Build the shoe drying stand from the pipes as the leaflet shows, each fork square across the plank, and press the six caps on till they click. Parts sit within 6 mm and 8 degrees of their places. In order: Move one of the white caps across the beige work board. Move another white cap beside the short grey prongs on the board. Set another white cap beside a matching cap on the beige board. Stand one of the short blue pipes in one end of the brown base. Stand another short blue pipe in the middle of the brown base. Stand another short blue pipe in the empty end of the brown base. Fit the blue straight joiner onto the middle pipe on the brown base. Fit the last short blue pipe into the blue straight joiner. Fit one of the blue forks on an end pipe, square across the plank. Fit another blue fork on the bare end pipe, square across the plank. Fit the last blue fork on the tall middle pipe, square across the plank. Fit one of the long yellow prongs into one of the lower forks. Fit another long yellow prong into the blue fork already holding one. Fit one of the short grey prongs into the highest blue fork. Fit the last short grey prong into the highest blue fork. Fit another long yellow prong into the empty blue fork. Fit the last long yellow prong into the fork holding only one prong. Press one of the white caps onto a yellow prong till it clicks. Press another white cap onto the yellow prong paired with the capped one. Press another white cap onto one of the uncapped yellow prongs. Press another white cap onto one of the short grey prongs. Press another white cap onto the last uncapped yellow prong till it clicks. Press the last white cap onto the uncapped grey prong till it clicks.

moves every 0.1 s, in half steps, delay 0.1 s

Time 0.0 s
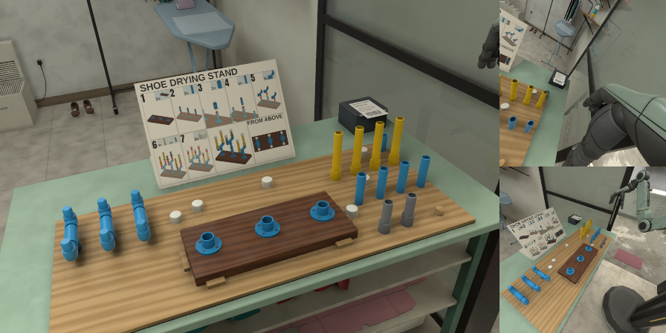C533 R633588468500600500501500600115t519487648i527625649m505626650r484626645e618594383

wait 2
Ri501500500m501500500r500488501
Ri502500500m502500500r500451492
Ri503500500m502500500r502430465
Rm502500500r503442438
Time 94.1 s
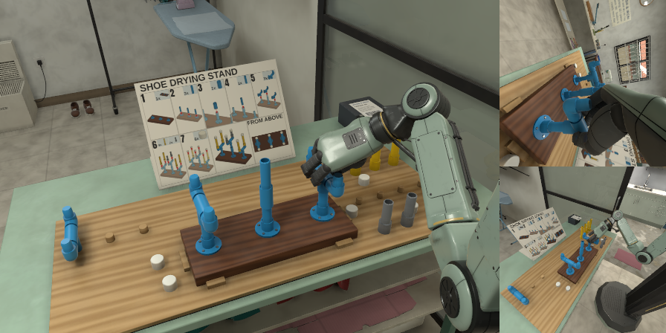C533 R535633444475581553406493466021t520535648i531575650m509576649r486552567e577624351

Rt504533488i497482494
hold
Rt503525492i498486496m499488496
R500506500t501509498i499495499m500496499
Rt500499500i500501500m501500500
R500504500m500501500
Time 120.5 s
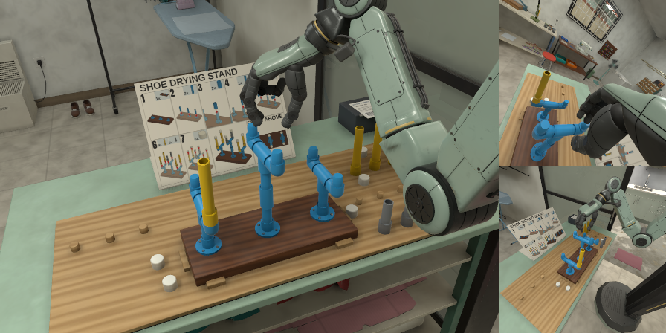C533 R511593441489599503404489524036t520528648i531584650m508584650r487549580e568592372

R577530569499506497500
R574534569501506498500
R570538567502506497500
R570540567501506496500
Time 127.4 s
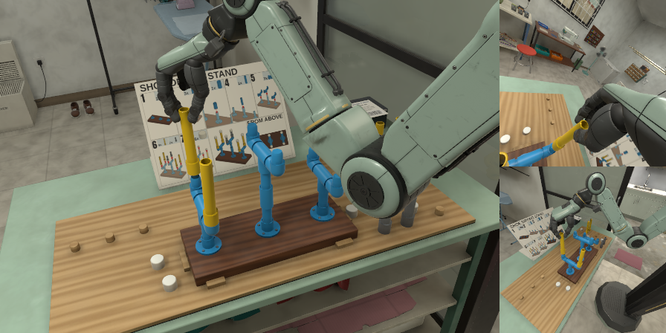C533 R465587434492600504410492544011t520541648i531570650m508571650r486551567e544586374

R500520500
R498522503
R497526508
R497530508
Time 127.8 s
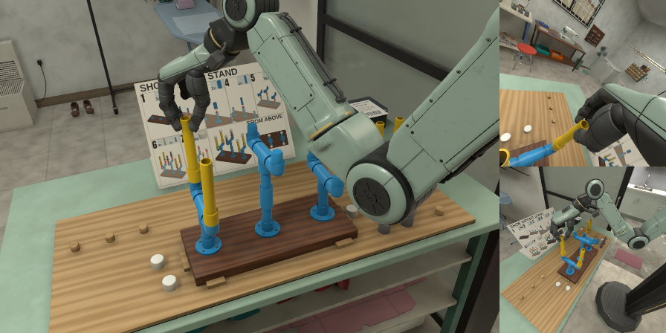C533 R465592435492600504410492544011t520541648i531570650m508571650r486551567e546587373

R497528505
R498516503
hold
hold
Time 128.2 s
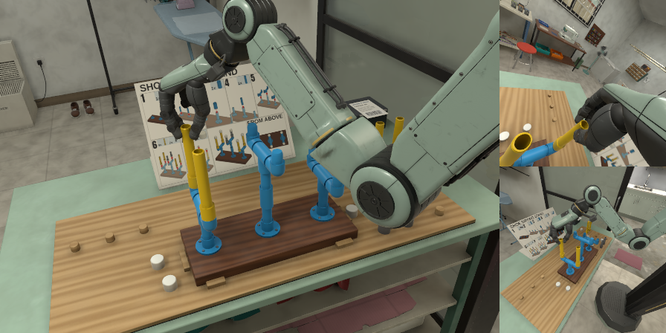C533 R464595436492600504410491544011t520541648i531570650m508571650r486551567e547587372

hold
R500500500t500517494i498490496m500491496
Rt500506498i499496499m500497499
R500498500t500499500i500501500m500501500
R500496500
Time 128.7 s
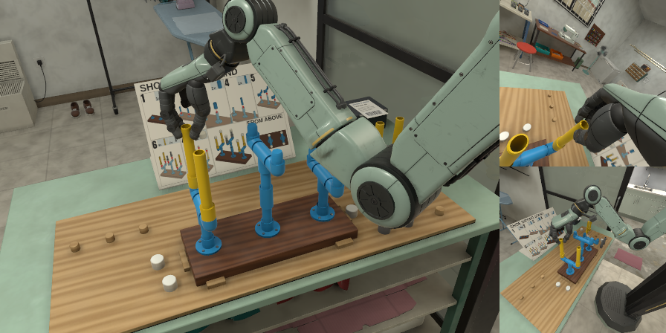C533 R465595436492600504410491544012t520540648i531570650m508571650r486551567e547587372

R500496500i500501500m500501500
R500492500t500500499i500501500m500501500
R500472500t500498500i500503500m500502500
R507456500t500494500i499508499m500506499r500499503
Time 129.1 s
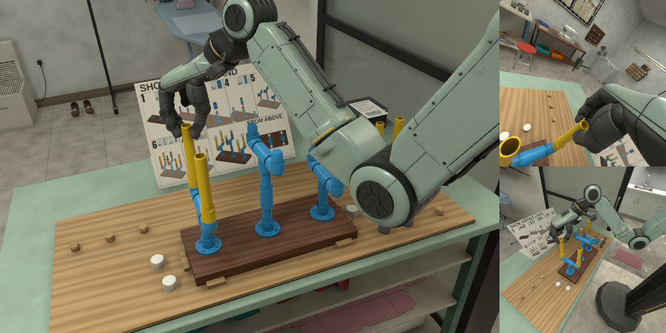C533 R465594436492600504410492544016t520538648i531573650m508574650r486551567e546587373

R540456501499504502500t500490501i500511500m500509500r500497507
R577466504499506502500m500508500r500497508
R603482505500506500500t500496500r500498507
R612498506500506500500i500501500r500500506
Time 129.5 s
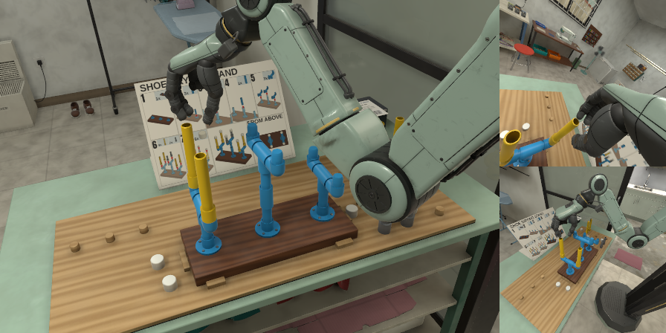C533 R476585437491600504412490546035t520529649i531583650m508583650r487548574e551588373

R612512506500508500500
R608524505498508499500
R603538505498508499500
R600546505498506499500
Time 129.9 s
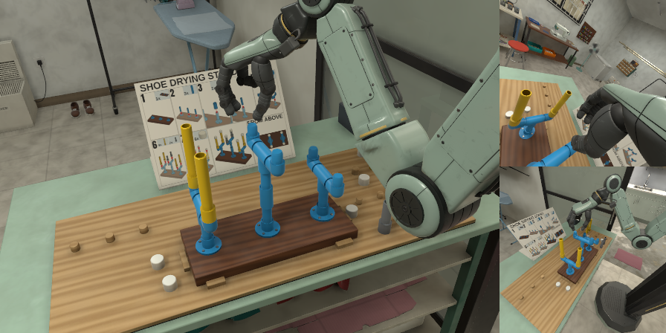C533 R500588438490599505415489551035t520529648i531584650m508583650r487548579e564593366

R599554504501506498500
R597558503501506498500
R594560501
R592560500498504499500
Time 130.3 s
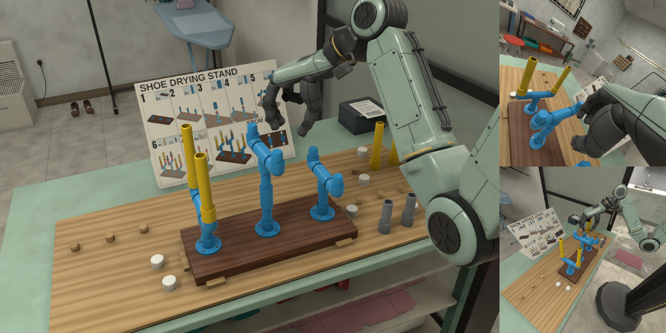C533 R521600439490599506417489555035t520529648i531584650m508583650r487548579e574597355

R592560497499504497500
R594560494501504498500
R595558492
R593556491499502497500
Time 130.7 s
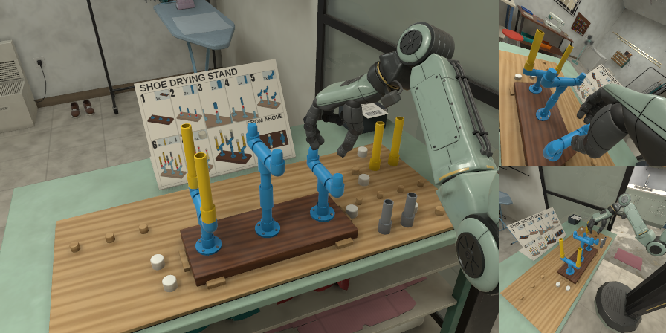C533 R542613438490599506418488557035t520529648i531584650m508583650r487548579e577598344

R592558490
R589564490499502497500
R582572490
R569576491501502496500
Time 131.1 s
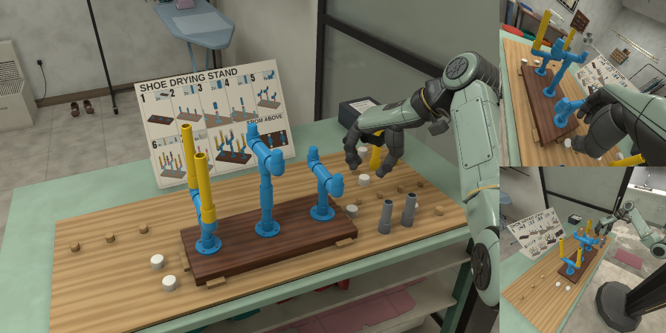C533 R562627436490599506419488558035t520529648i531584650m508583650r486548579e578598339

R546570493
R522556496
R507530500
R502510501
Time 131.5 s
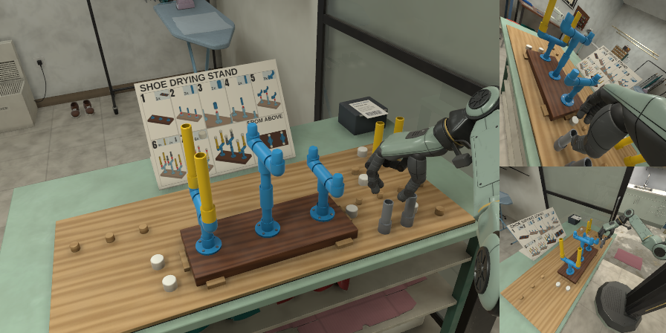C533 R570640435491599506419489558035t520529648i531584650m508583650r487548579e577598337

R500500500
hold
hold
hold
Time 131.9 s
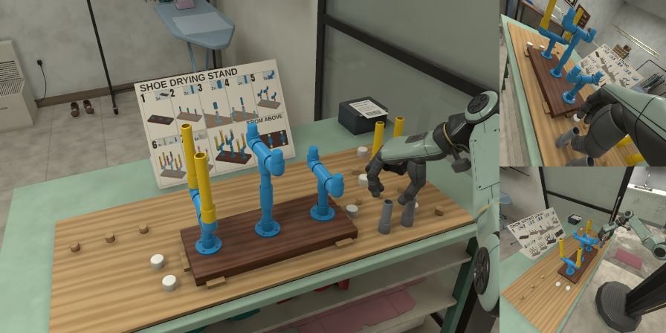C533 R570641435492599506419490558035t520529648i531584650m508583650r486548579e577598337

R499518502t500503500i500496500m501497500
R499534502t500506500i500493500m501493500
R500538500t500509500i500490500m500490500
R500532500t500510500i500489500m500489500
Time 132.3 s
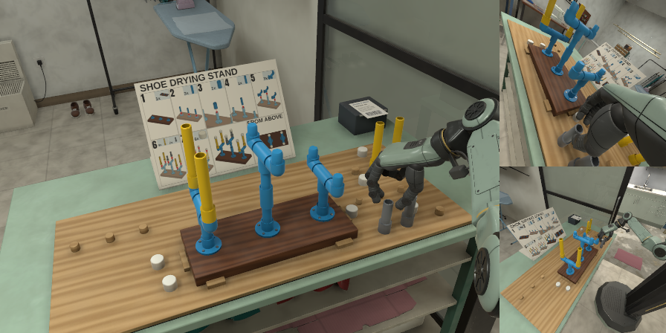C533 R570646435492599506419490558023t520535648i531577650m508577650r487548579e577598336

R500518500t500509500i500494500m500495500
Rt500499500i500495500m500495500
R500502500t501511496i498493497m499494497r500500499
Rt503525490i497487495m499488494r500500496
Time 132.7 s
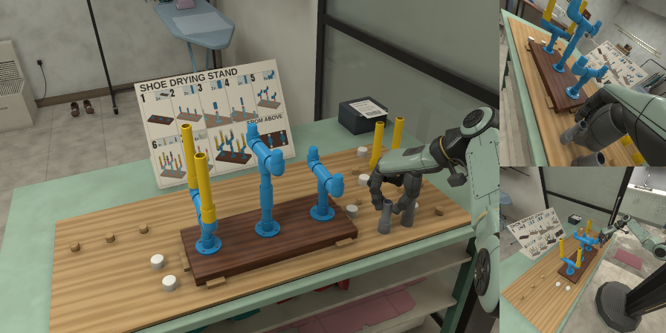C533 R570648435492599506419490558014t520538649i531570650m508570650r486548579e577598336

Rt504532487i497486494m499488493
R500496500i497485494r500500496
R500478500t504531487i497482493m499487493r500500497
R498456499t503530488m500487494r500500497
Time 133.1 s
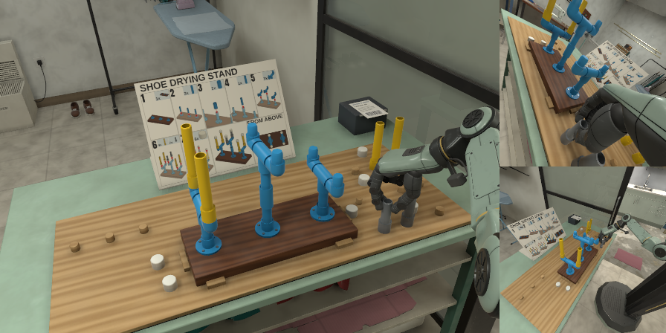C533 R570647435492599506419490558010t520541647i531571650m507569649r487549574e577598336

R493428503t503529488i497482493r500501497
R485408504
R471402504499502502500t503527490i497484494m499489495r500501497
R457402507t503526490r500501497
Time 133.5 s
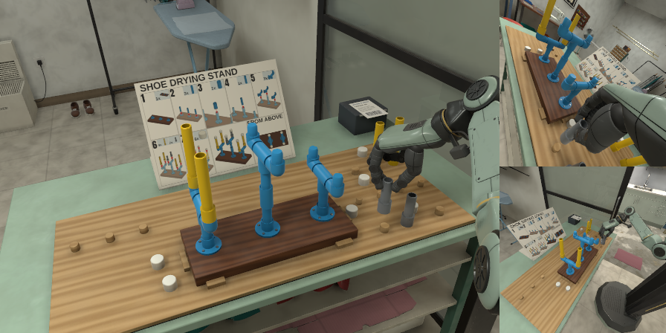C533 R567628436492599507420490559010t520541648i531571650m508569649r486550571e577598338

R444406508501500503500t503525491
R435410507502500501500t503524492i496485495m499490496r500501498
R430416503502502501500t503523492r500502499
R430416501501502503500i497486495m500491496r500501499
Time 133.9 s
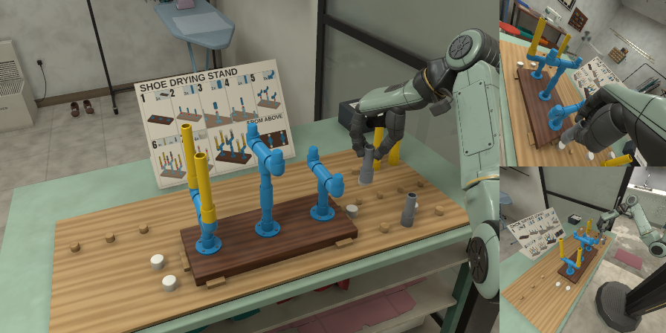C533 R553609437492599508420489560010t520541648i531571650m507569649r486551568e578598345

R428416495t502521492m500492496
R429418491t502520493i498486495
R429420483499502504500i497487495m500493497
R426424477t502519493
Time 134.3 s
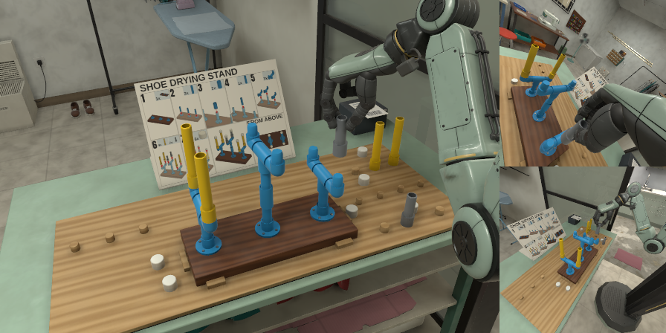C533 R538590435491599508421488560010t519541648i531571650m507569649r486552567e576597355

R420432468499502502500
R416442460
R415456454497502501500t502522492i498486495m500492496
R416470453
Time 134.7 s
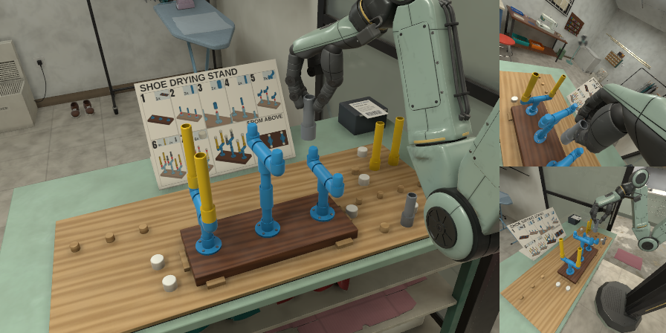C533 R520578426491599507422489562011t519540648i531571650m508569649r486552567e568595362

R430484460498502499500t503523492m500491496
R450496471
R474502485
R492502494
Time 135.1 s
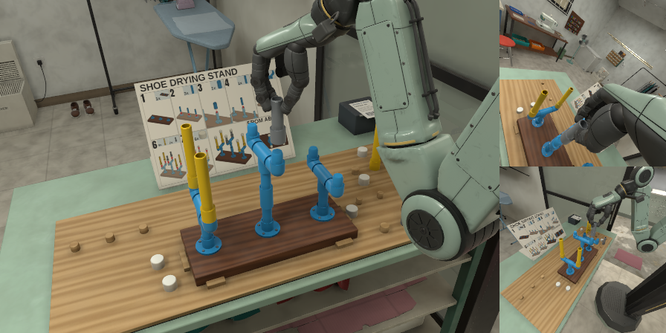C533 R508576419493600507423490563010t519540648i532571650m508569649r486552567e563594361

hold
hold
hold
Rt503522493m500492497
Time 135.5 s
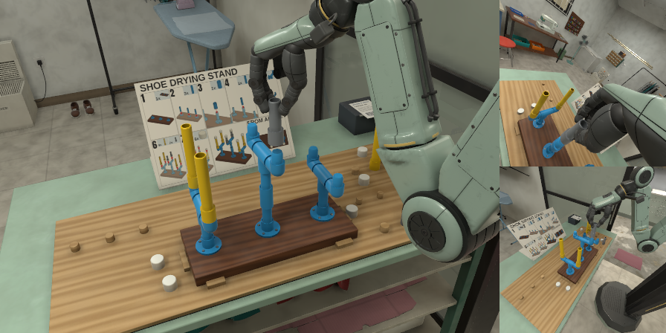C533 R508576419492599506423490563010t519540648i532571650m508569649r486552567e563595361

hold
hold
Rt503520493m499492496
hold
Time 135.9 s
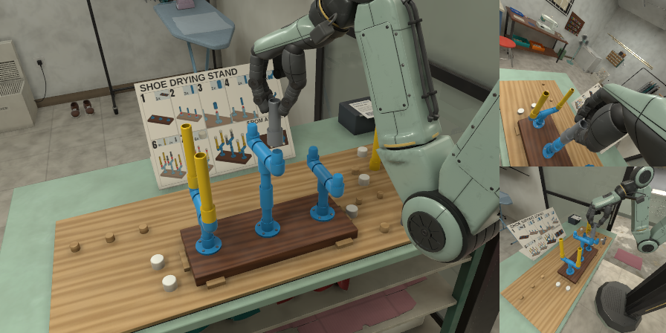C533 R508576419492599506423490563011t519540648i532571650m508570650r486552567e563595361

Rt503518494i497488496m499493497
R502506501
R503514502
R504516501i497487495
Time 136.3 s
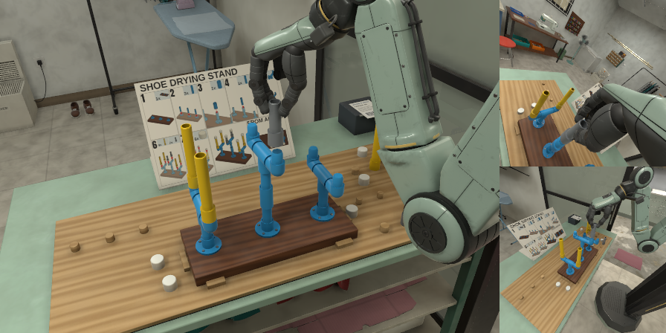C533 R508577420492599506423490563011t519540648i532571650m508569649r486552567e564595360

R503516499
R500516500
R500516500
R498520499
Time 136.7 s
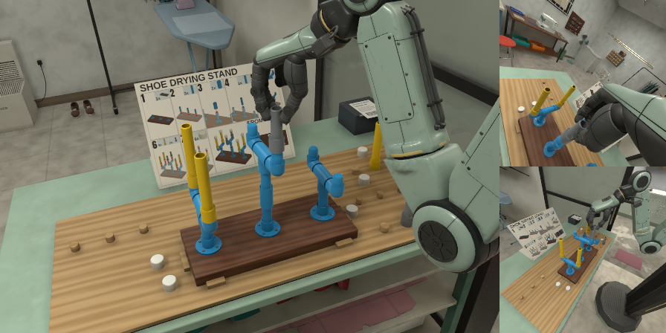C533 R509581420492599506423490563011t519540648i532571650m508569649r486552567e566596357

R496524499
R494524498
R496522499
R497514501
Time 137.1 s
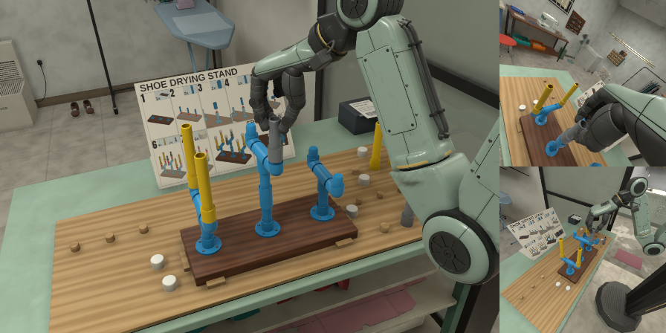C533 R508586419492599506423490563011t519540648i532571650m508569649r486552567e569597353

R500506500
hold
hold
R499500502t503515495i497490496m500495498
Rt501506498i499496498m500498499
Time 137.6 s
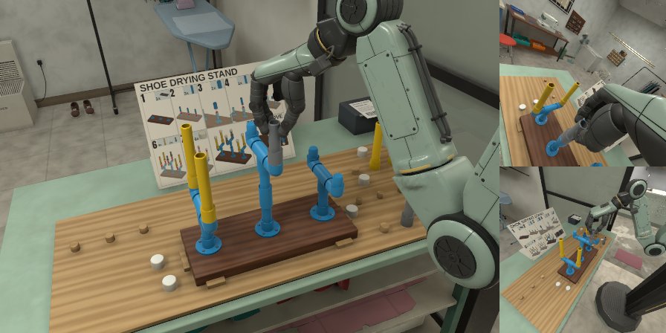C533 R508587419492599507423490563011t519540648i532571650m508569649r486552567e569597352

R500498500t500499500i501500500m500501500
R500496500i501500500
R500496500i500501500m500501500
R500492500t500499500i499501500m500501500
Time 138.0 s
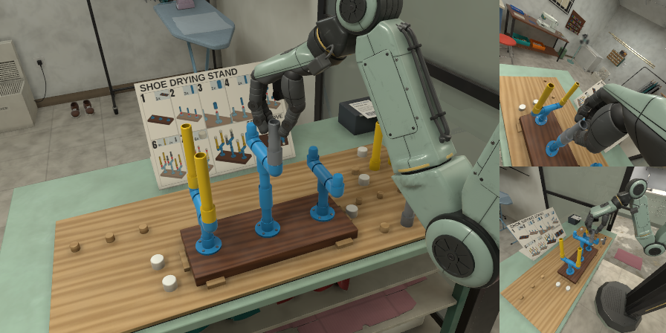C533 R508586419492599507423490563014t519538648i533572650m508571650r486552567e569597352

R500482500t500498500i499503500m500503500
R500472500t500494500i499507500m500508500r500499503
R504464501t500491500i499510500m500511500r500497507
R514464505t500492500m500509500r500497508
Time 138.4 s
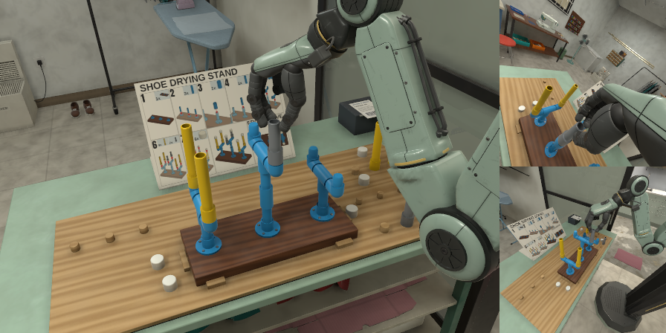C533 R508582419492599507423490563024t519534648i531578650m508577650r487551569e566596357

R546492514498500499500t500496500r500498507
R580526525r500500505
R596544529m501501500r500500504
R596550529
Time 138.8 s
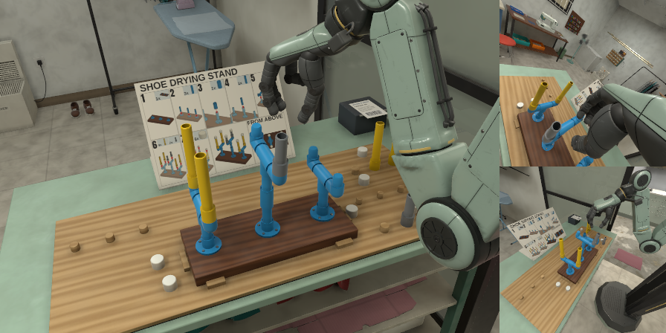C533 R520582423492600506423490563036t519528648i531584650m508583650r487548578e572597355

R593554527499502497500
R590558527
R586562527499502497500
R586566527501504498500
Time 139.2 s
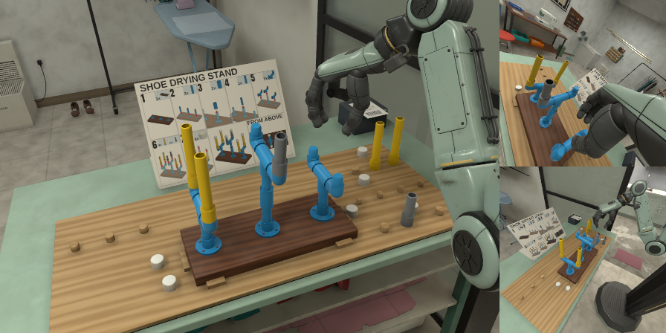C533 R540594430492600505423491563036t519528648i531584650m509584650r487548580e577598347

R581572523501506498500
R575578522501506498500
R574580519501506498500
R576578516501506498500
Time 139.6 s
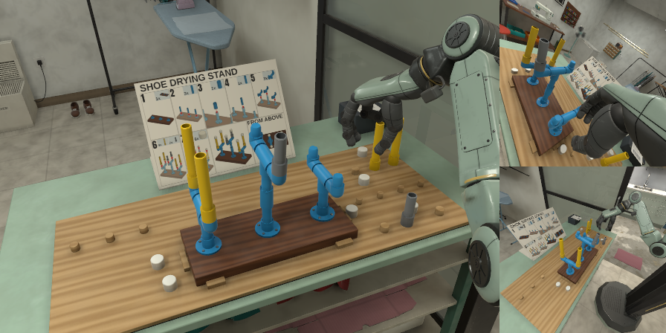C533 R558611435492599506426490566036t519528648i531584650m509584650r487548580e578598340

R581574516501506498500
R583572517
R581574516501504498500
R573576513
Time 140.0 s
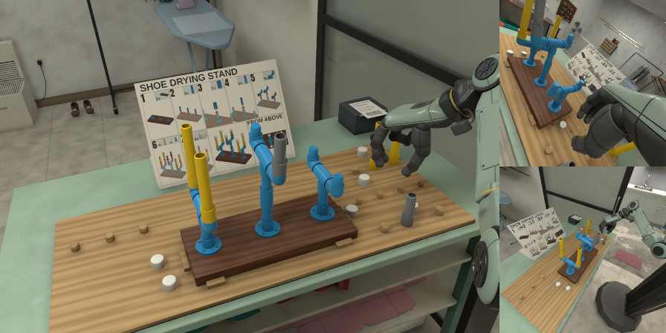C533 R576627438491599507428489568036t519528648i531584650m509584650r487548580e578598340

R549568509
R524554504
R509530501
hold
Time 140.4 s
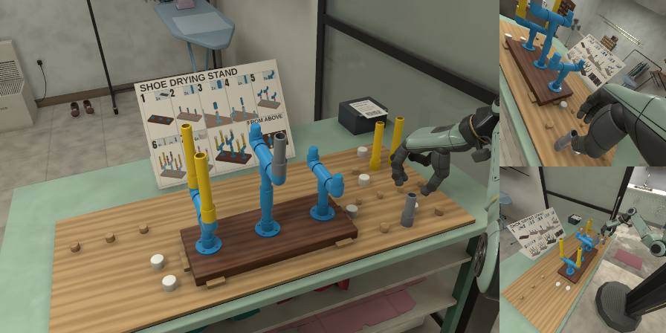C533 R585640440491599507429489569036t519528648i531584650m509584650r487548580e579598342

hold
hold
hold
R499518502t500503500i500495500m500497500
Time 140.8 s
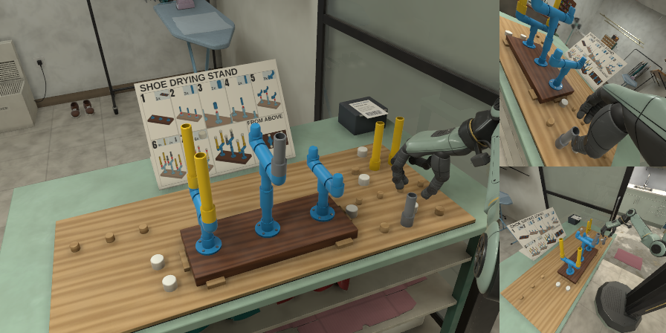C533 R585641440492599507429490569036t519528648i531584650m509584650r487548580e579598342

R499534502501500498500t500507500i500492500m500493500
R500538500t500509500i500489499m500490500
R500532500t500511500i500494499m500489500
R500518500t500509500i500494500m500495500
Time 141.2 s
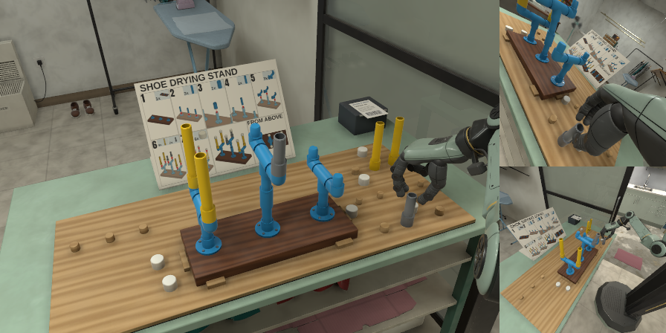C533 R585647440493599507428490569020t519536648i531574650m509576650r487548580e579598341

Rt500497500i500501500m500495500
Rt502511496i499494498m499494497r500500499
Rt503526490i497487495m499488494r500500496
Rt503528490
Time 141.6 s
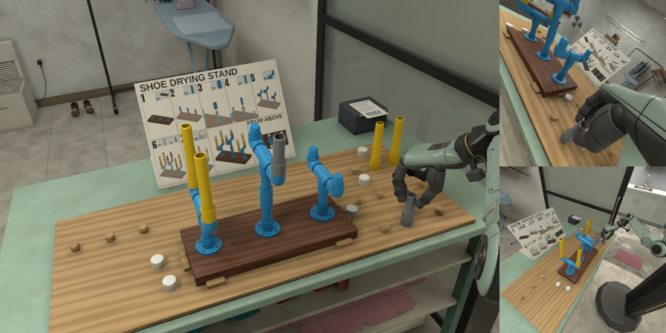C533 R585649440493599507429490569013t520539648i531572649m508570649r487548579e579598341

R500496500t502525491i498487496r500500496
R500480500i498486495m499490495r500500497
R497460501r500500497
R490436500t502523491r500501497
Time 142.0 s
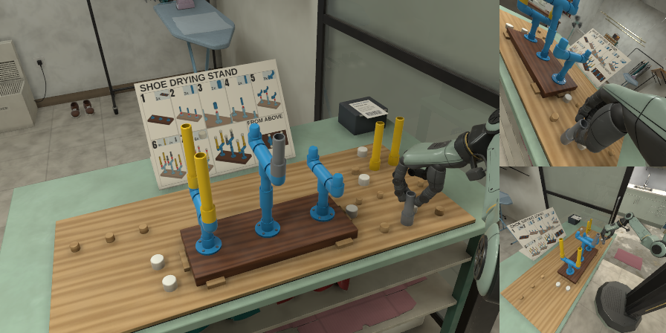C533 R585646440493599508429490569011t520541648i531572650m508570649r487548574e579598341

R478418500t502524491m500490496r500501497
R460414502t502526490i497486495r500501497
R443418502t502529489i497484494m500488495r500501497
R432424504t503531487i497483494m499487494
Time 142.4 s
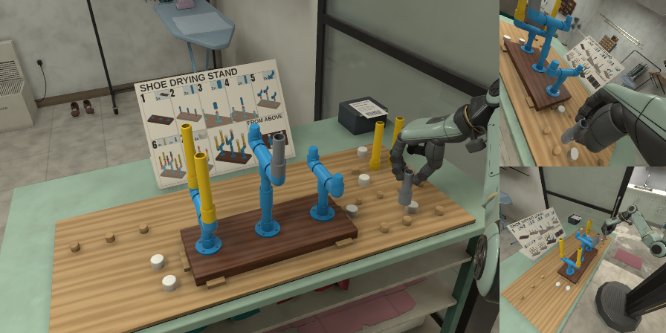C533 R578628441493599508429490569011t520541648i531572650m508570649r487549570e579598341

R425430504r500501498
R420432504t502529488m499488494r500502499
R420434504t502527489i497483494
R420434504
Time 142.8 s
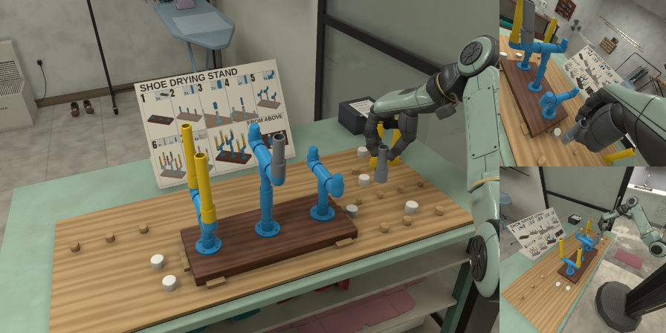C533 R562613441494600508429490569010t519542648i531572650m507569649r486551568e578598345

R421434502t502525490i498484494m501489495
R424430502i498485494m501490495
R425428500t502524490
R425428500t502524491m499490496
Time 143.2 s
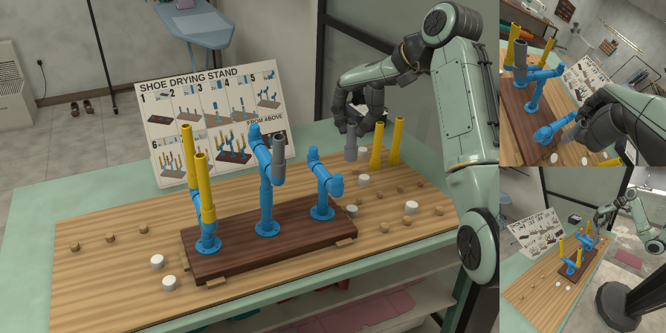C533 R545598441494600508429490569010t519541648i532572650m508570649r487552568e576597354

R425428500i497486495
R425428500
R422430501
R417440502
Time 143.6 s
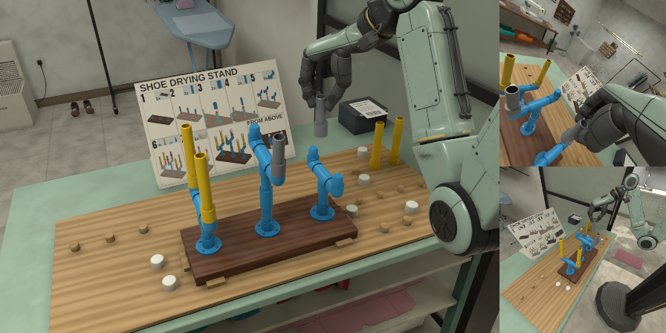C533 R528582441494599508429490569010t519541648i531572650m508570649r487552568e569593368

R411450500
R406466499
R405482501
R424500502
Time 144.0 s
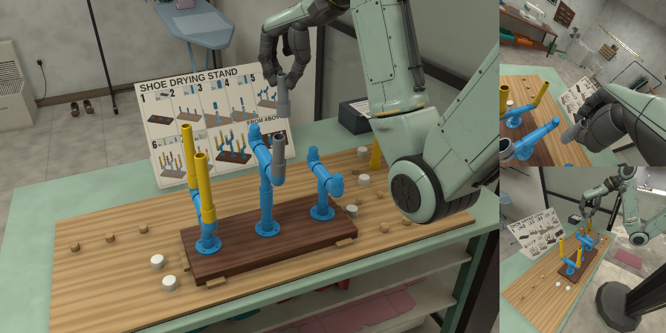C533 R508573441494600507429490569010t519541648i531572650m508570649r487552568e557589376

R448510501501498503500
R478508500t502523492
R496502499
hold
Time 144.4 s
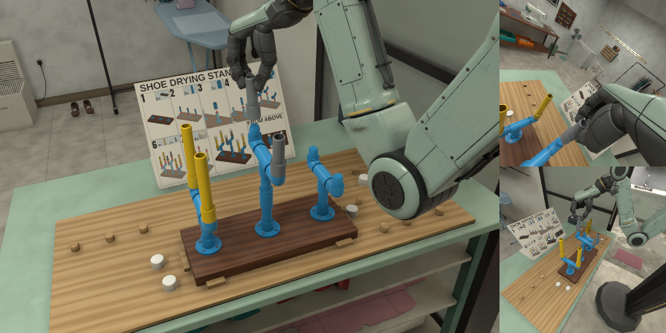C533 R498574441493600507428490569010t519541648i531572650m508570649r487552568e554588376

hold
hold
Rt502523492m500491496
hold
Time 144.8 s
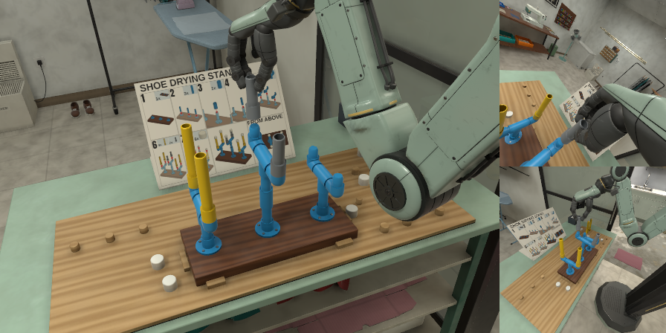C533 R498574441493599507428490569010t519541648i531572650m508570649r487552568e555588376

hold
R503508499t502522492i497487495m500492496
R501516498
R499516497
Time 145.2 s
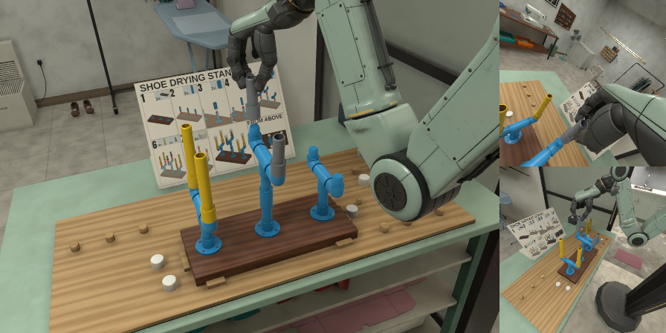C533 R499575441493599507428490569011t519541648i531572650m508570649r487552568e556589374

R499514497
R501516498t502523491i497486495m499491496
R502518501
R499520509
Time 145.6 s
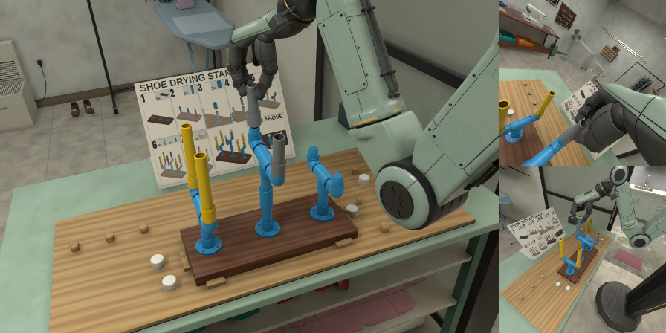C533 R499579441493599507428490569011t519541648i531572650m508570649r487552568e557590372

R499522516t502524491i497485494m500490496
R498524521t502525491
R497524522i497484494m500490495
R498524521
